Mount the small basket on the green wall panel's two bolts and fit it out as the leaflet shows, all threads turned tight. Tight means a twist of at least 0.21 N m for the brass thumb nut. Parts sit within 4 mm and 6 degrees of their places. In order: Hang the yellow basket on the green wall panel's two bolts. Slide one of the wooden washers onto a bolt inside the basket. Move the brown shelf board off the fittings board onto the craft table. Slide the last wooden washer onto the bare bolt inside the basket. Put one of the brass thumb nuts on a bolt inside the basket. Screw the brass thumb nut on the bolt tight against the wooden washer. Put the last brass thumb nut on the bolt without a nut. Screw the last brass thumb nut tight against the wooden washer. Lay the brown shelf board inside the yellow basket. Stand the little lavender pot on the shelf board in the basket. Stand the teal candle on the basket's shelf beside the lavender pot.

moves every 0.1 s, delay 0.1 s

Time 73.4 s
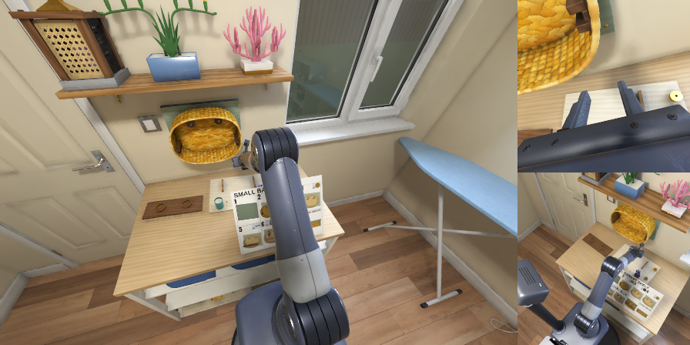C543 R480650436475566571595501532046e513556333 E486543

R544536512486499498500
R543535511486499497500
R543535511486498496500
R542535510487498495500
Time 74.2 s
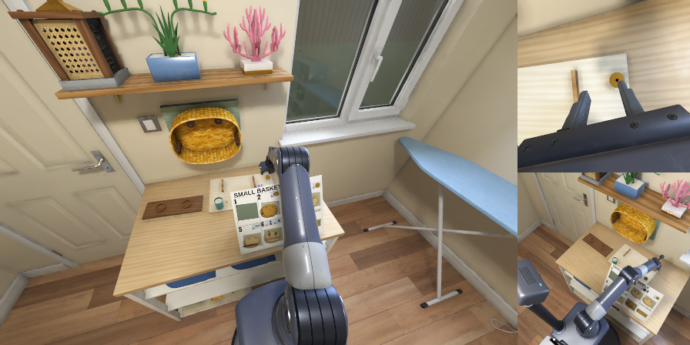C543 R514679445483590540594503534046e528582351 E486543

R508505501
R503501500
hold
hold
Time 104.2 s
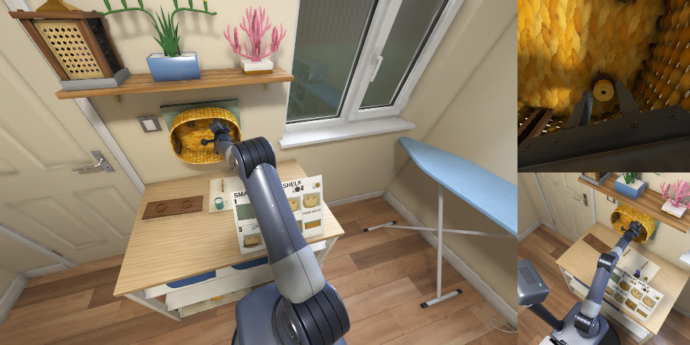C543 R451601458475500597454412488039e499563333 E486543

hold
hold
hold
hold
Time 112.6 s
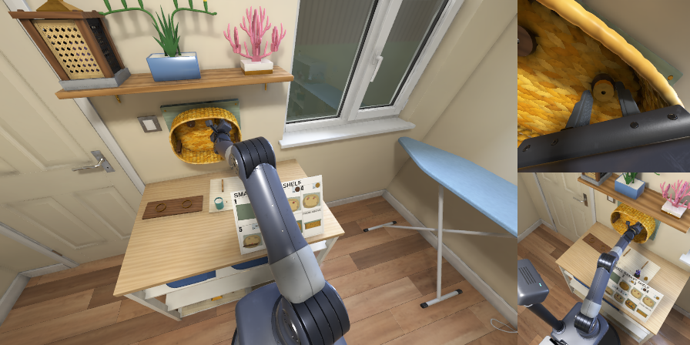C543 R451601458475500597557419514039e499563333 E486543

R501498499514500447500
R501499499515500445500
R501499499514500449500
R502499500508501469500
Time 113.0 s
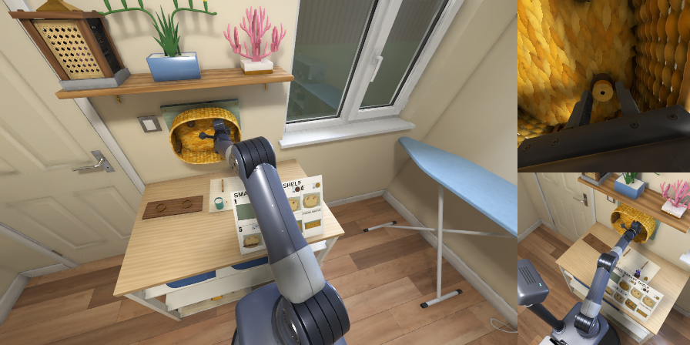C543 R451601458475500597479402494039e499563333 E486543

hold
R501499499
R501500498500500500500
R501499499
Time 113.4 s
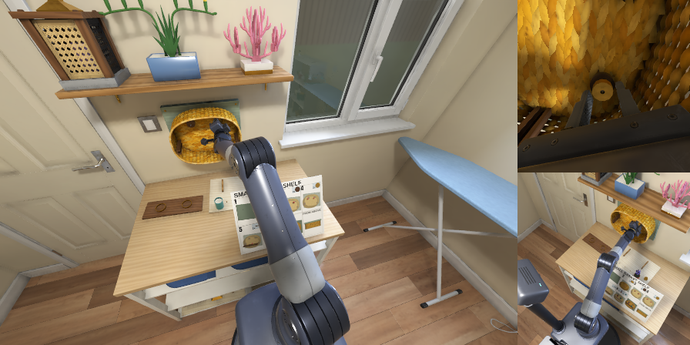C543 R451601459476500597453412488039e499563333 E486543

R501498499
hold
hold
hold
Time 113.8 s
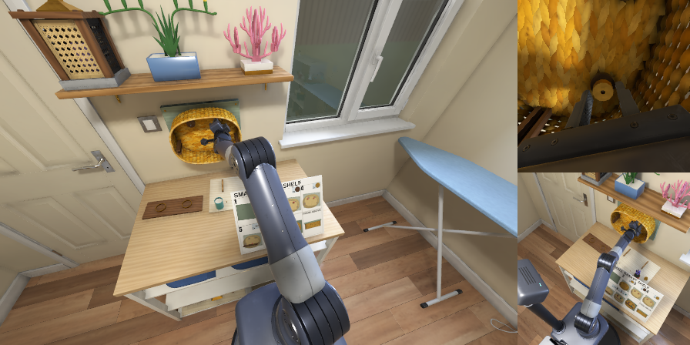C543 R451601458476500597453413488039e499563333 E486543

hold
hold
hold
hold
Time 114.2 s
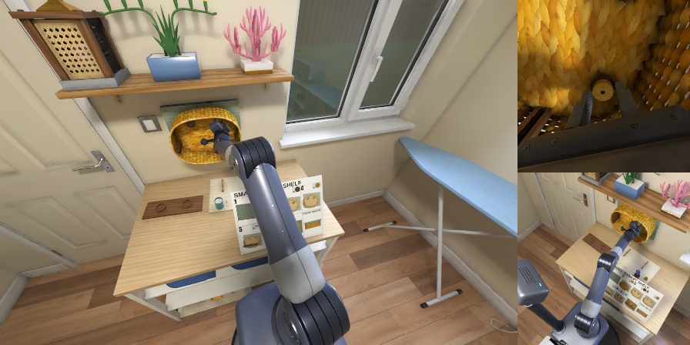C543 R451601458476500597453413488039e499563333 E486543

hold
hold
hold
R501499499500500500461
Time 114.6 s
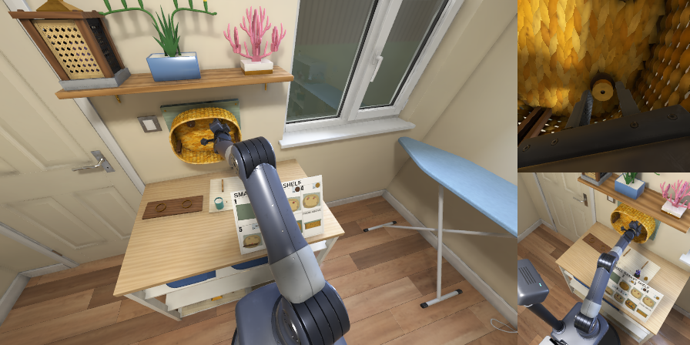C543 R451601458476500597453413488039e499563333 E486543

hold
hold
hold
hold
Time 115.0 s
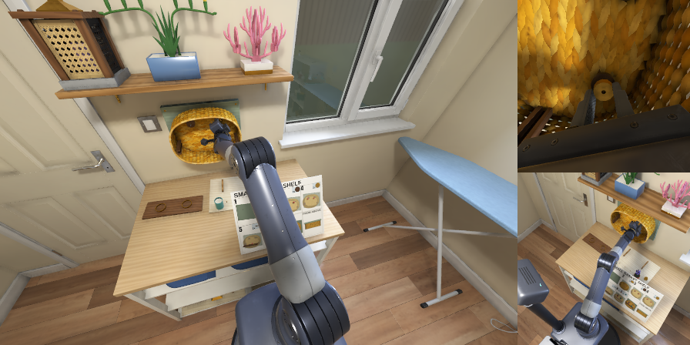C543 R451601458476500597453413488029e499563333 E486543

hold
R501498499498500511500
R501498499492500532500
R501498499488499548500
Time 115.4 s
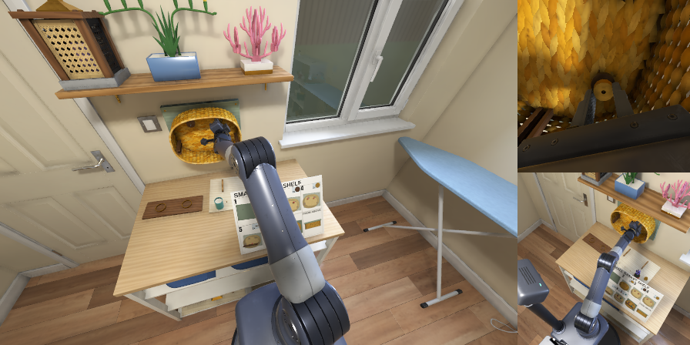C543 R451601458476500597458410490029e499563333 E486543

R501498499487499554500
R501498499487500555500
R501497499487500555500
R500497499487500554500
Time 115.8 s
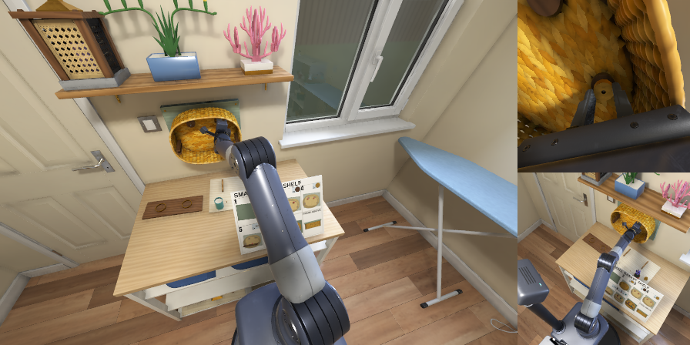C543 R451601458475500597533406509029e499563333 E486543

R501497499487500555500
R501497499487500555500
R501497499487500555500
R501497499487500555500
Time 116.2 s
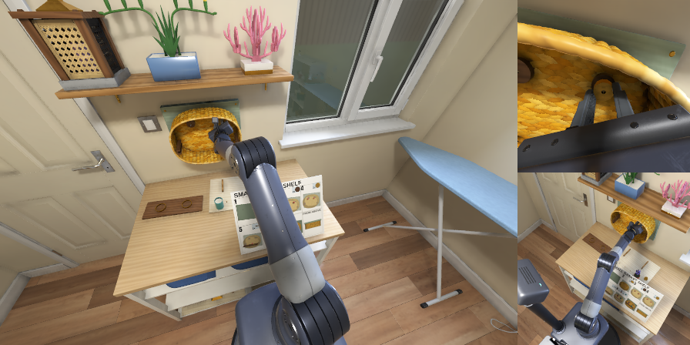C543 R451601458475501597590462523029e499563333 E486543

R501497499487500555500
R501497499486500556500
R501497499486500555500
R501497499487500554500
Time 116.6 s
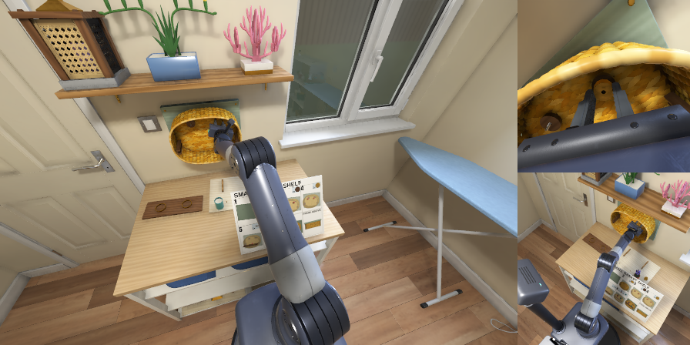C543 R451601458475501597591535523029e499563333 E486543

R501497499487500555500
R501497499486500555500
R502497499486500555500
R502497499487500554500
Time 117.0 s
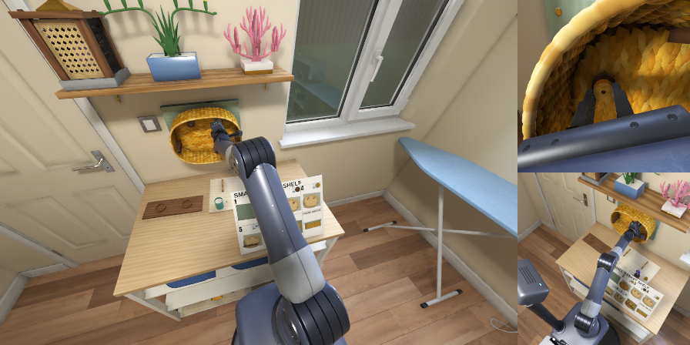C543 R451601458475500597525597506029e499563333 E486543

R502498499487500554500
R501498499486500555500
R501498499486500554500
R501498499487500554500
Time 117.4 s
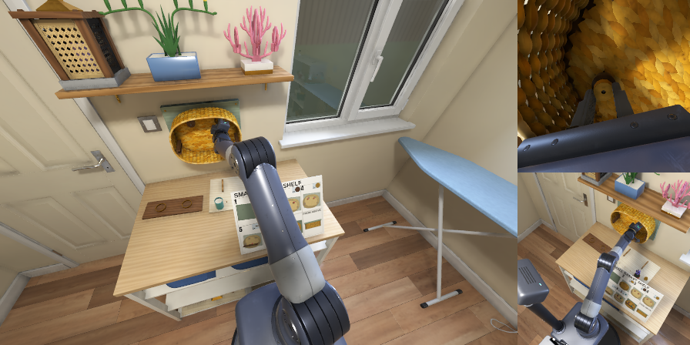C543 R451601458475500597446583486029e499563333 E486543

R501498499486500555500
R501498499486500555500
R501498499486500555500
R501498499489500544500
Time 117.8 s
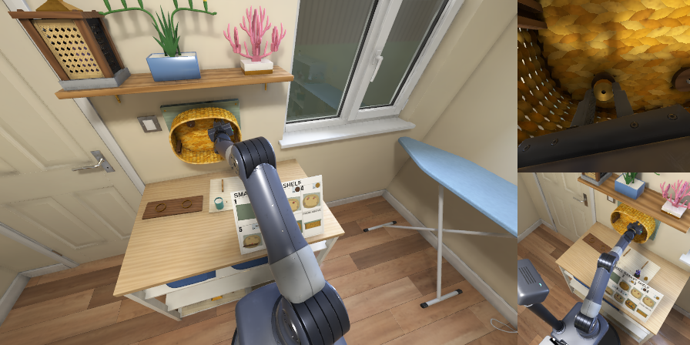C543 R451601458475500597404513475029e499563333 E486543

R501498499494500523500
R501498499499500507500
hold
hold
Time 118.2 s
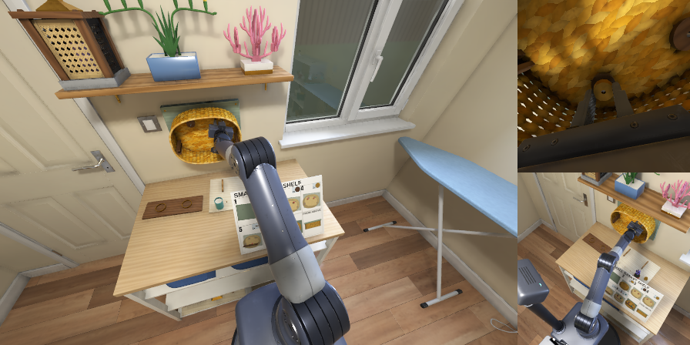C543 R451601458475500597407472476029e499563333 E486543

hold
hold
hold
hold
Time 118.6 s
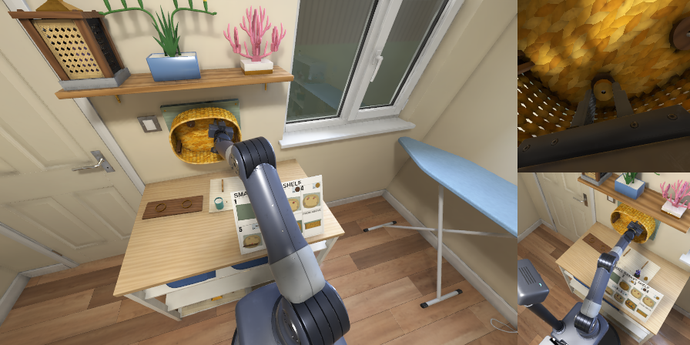C543 R451601458475500597407472476029e499563333 E486543

hold
hold
hold
hold
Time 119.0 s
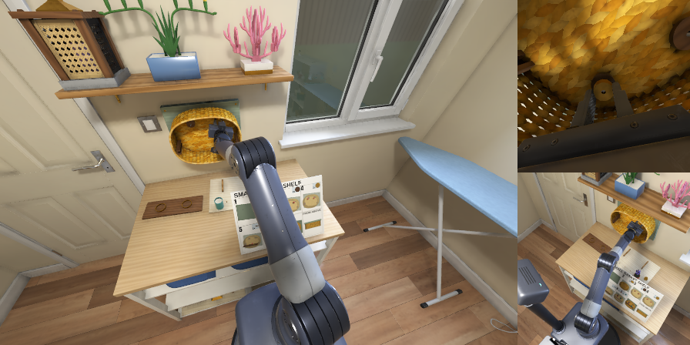C543 R451601458475500597407472476029e499563333 E486543

hold
hold
hold
R501498499501500500510
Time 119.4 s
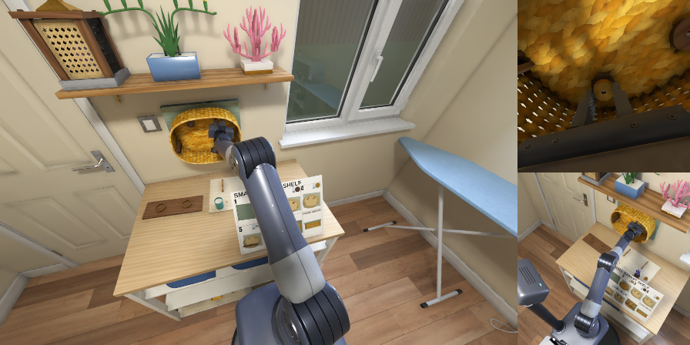C543 R451601458475500597407472476029e499563333 E486543

hold
R501500499500500500500
hold
R501500499501500495500
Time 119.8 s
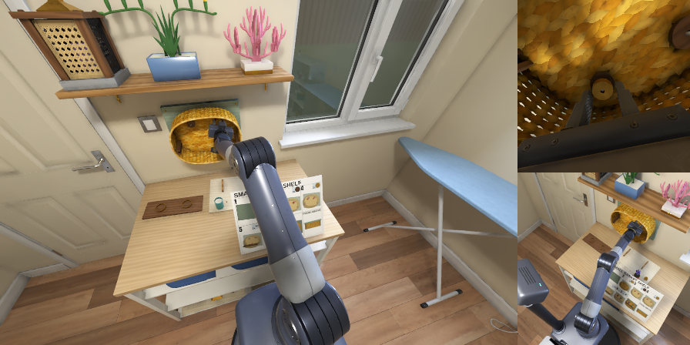C543 R451600459475500597407472476039e499563333 E486543

R501500499506500475500
R501500499512500456500
R502499499514500448500
R502499499514501445500
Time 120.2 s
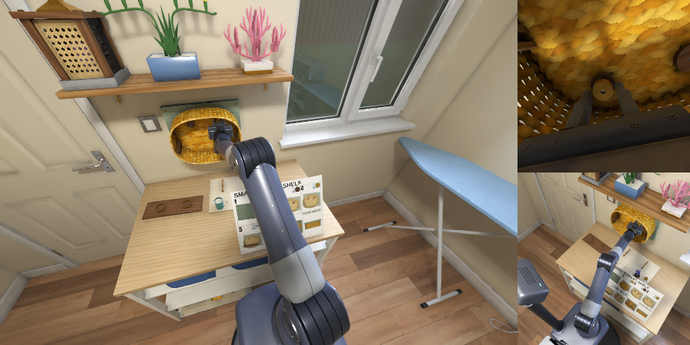C543 R451601459475500597403508475039e499563334 E486543

R501499499514501445500
R500499499514500446500
R501499499514500447500
R502499499514500446500
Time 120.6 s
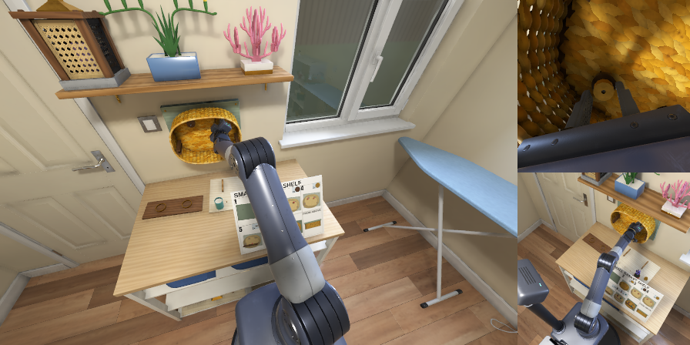C543 R451601458475500597442580485039e499563333 E486543

R502499499515500445500
R501498499515500446500
R501499499514500445500
R501499499514501446500
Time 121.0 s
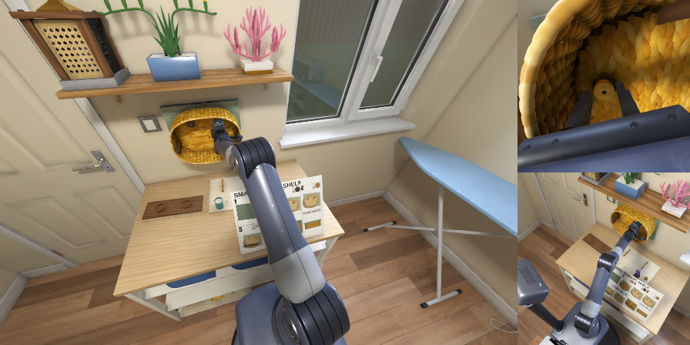C543 R451601458475499597520598506039e499563334 E486543

R501499499514501446500
R501499499514500446500
R501498499514500445500
R502499499514500445500
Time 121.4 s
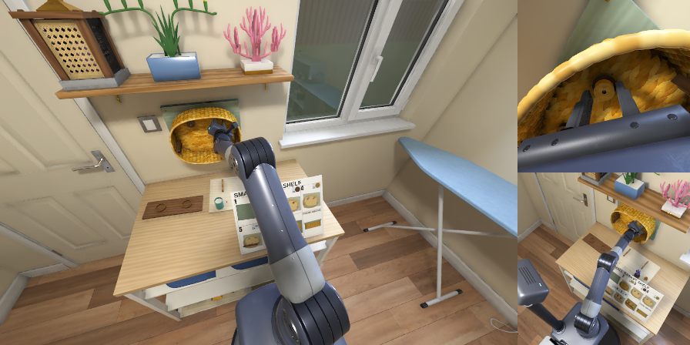C543 R451601458475500597578559520039e499563333 E486543

R501499499514500446500
R501499500514501447500
R501499499514501446500
R501499499514500445500
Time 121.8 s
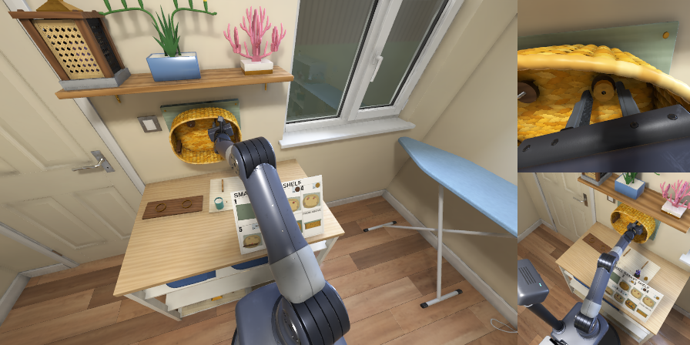C543 R451601459475500597595479524039e499563334 E486543

R501498499514500446500
R502499499515500446500
R501499499514500446500
R501499499514501446500
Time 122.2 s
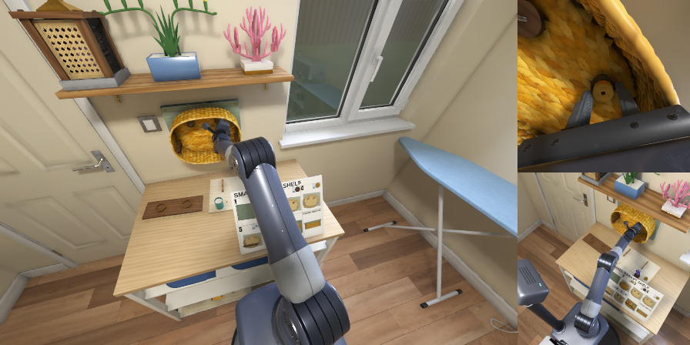C543 R451601458475500597537408509039e499563334 E486543

R501498499515500446500
R501500499513500451500
R502499499508500471500
hold
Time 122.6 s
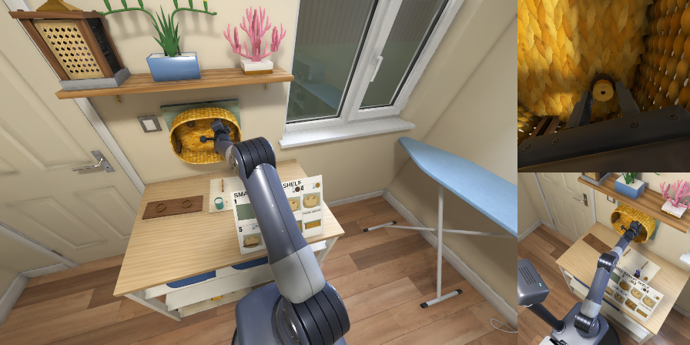C543 R451601459475500597461409490039e499563334 E486543

R501498499500500499500
hold
R501499499
hold
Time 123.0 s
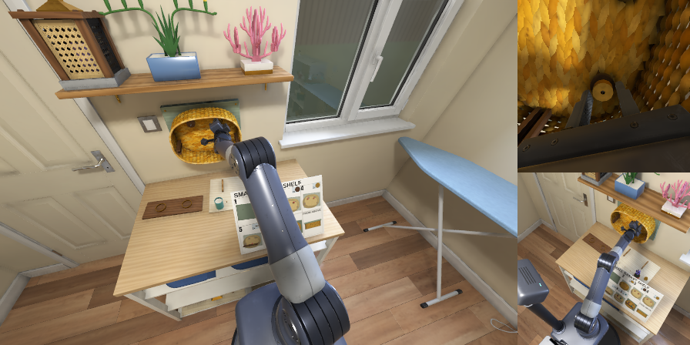C543 R451601458475500597453413488039e499563333 E486543

hold
hold
R502500499
hold
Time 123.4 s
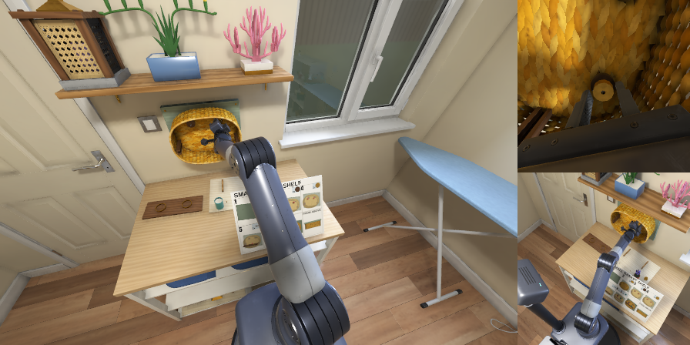C543 R451601458475500597453412488039e499563333 E486543

hold
hold
hold
hold
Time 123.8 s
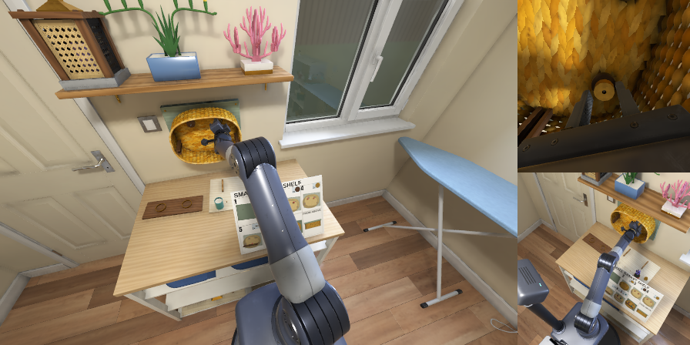C543 R451601458475500597453412488039e499563334 E486543

hold
hold
hold
hold
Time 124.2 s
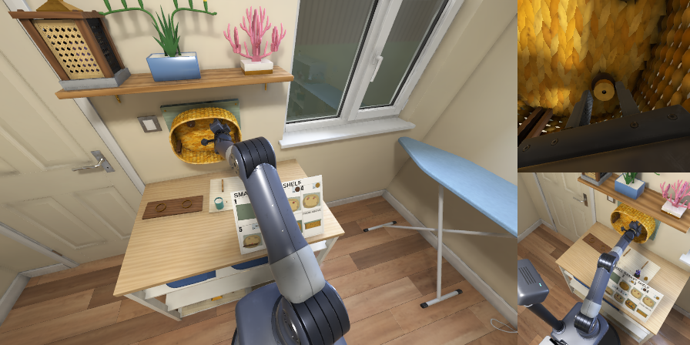C543 R451601458475500597453412488039e499563334 E486543

hold
hold
hold
hold
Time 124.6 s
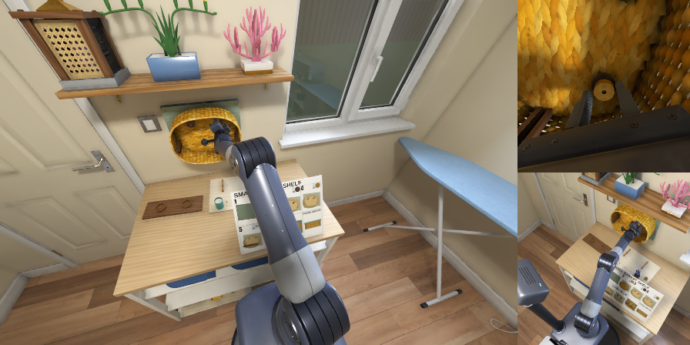C543 R451601458475500597453412488039e499563334 E486543

R501499499500500500461
hold
hold
hold
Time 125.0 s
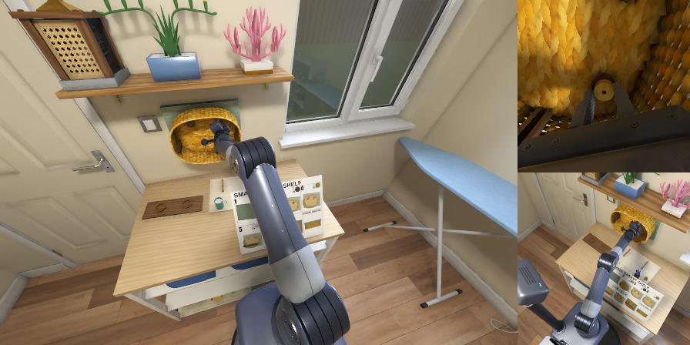C543 R451601458475500597453412488029e499563334 E486543

R501499500500500501500
R501499500495500518500
R501499500490500540500
R501499500487500552500
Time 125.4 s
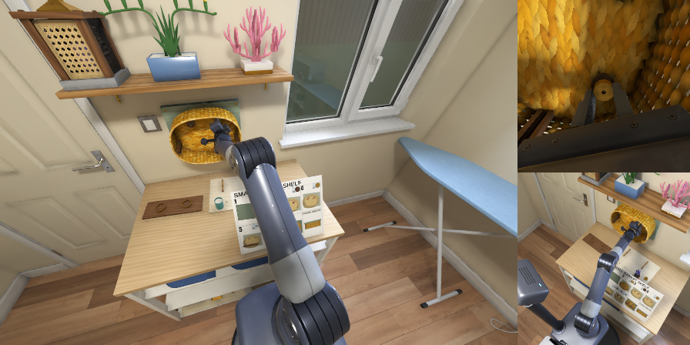C543 R451601459475500597462408490029e499563334 E486543

R501499500486500555500
R501499500486500555500
R501499500486500555500
R501499500486500555500
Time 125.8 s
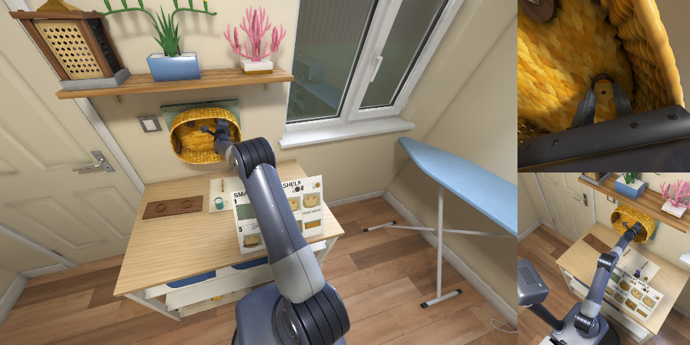C543 R451601459475500597540409510029e499563334 E486543

R501499500486500554500
R501499500486500555500
R501499500486500555500
R501499500486499555500
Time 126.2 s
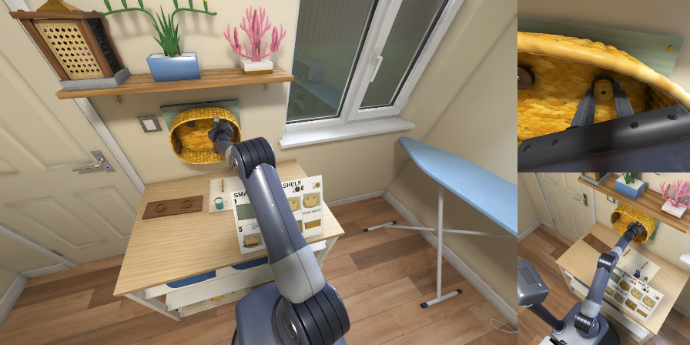C543 R451601459476500597589460523029e499563334 E486543

R501499500486499556500
R501499500486500556500
R501499500486500554500
R501499500487499554500
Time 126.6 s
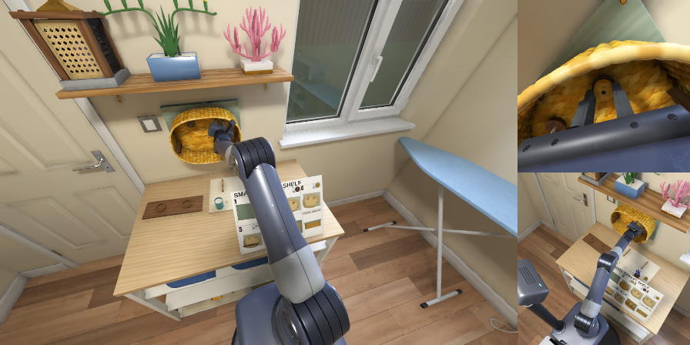C543 R451601459476500597582553521029e499563334 E486543

R501499500486500555500
R501499500486500555500
R501499500486500555500
R501499500486500556500
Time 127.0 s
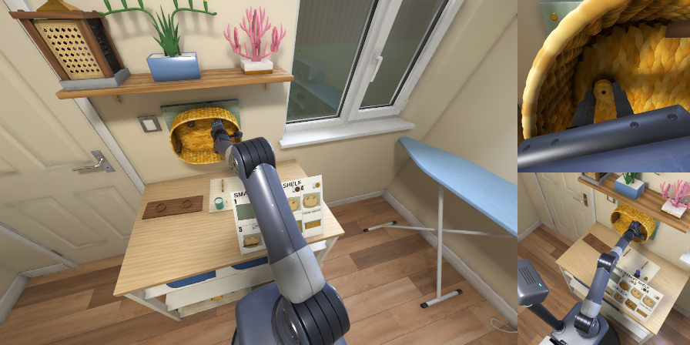C543 R451601459475500597518598504029e499563334 E486543

R501499500486500555500
R501499500487500555500
R501499500487500555500
R501499500486500555500
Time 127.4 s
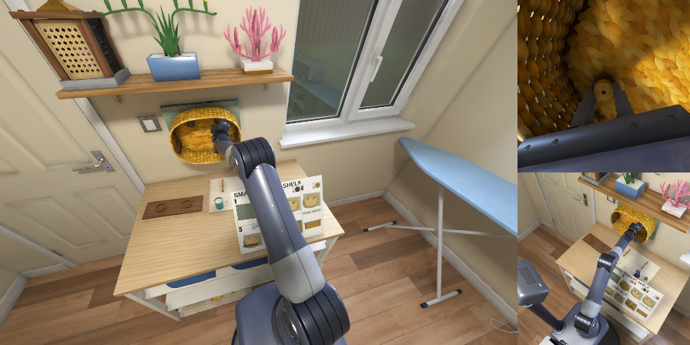C543 R451601459475500597441579485029e499563334 E486543

R501499500487500554500
R501499500486500555500
R501499500486500554500
R501499500491500537500
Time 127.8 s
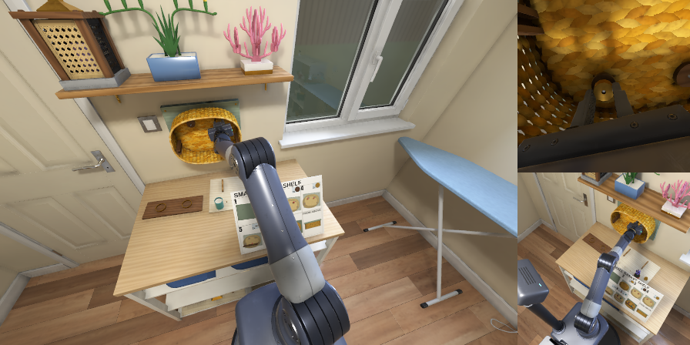C543 R451601459475500597403506475029e499563334 E486543

R501499500497500515500
hold
hold
hold
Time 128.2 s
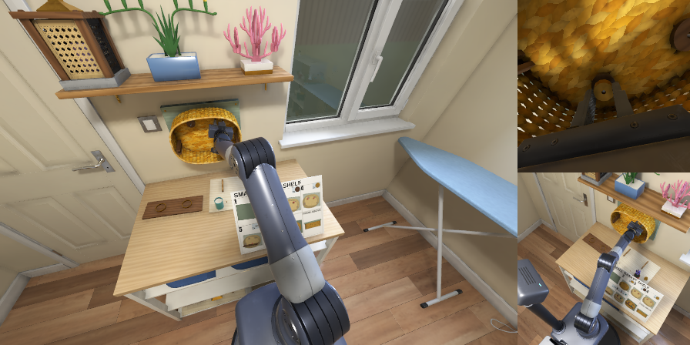C543 R451601459475500597407472476029e499563334 E486543

hold
R501499500500500500510
hold
hold
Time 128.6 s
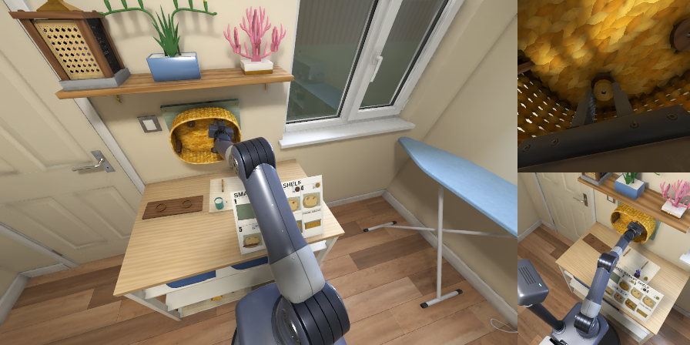C543 R451601459475500597407472476032e499563334 E486543

hold
hold
R501499498505500483500
R501499498511500460500
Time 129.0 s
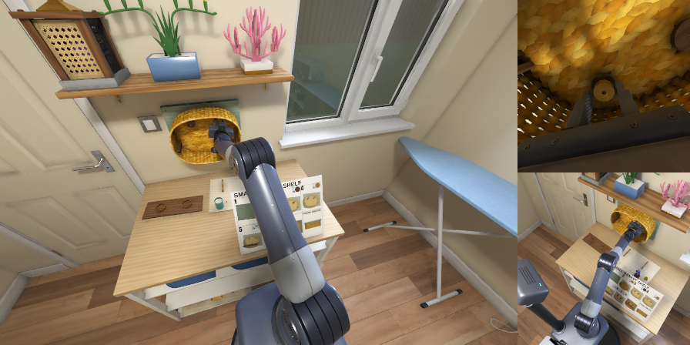C543 R451601459475500597407472476039e499563334 E486543

R501499499514500448500
R501498499514500446500
R502499499514501444500
R502499499515501444500
